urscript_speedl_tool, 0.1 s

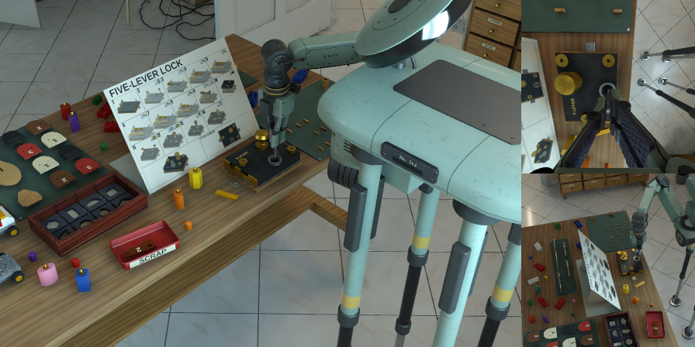R 39 1037 1445, 0 100 0, 70 0 -71, 4. Base. Camera 1960, 0 63 78, 100 0 0

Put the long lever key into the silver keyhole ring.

speedl(in_tool([-0.003, 0.003, 0.061, 0.00, 0.00, 0.00]), a=5)
rq_move(254)
set_base([0.000, 0.000, 0.00])
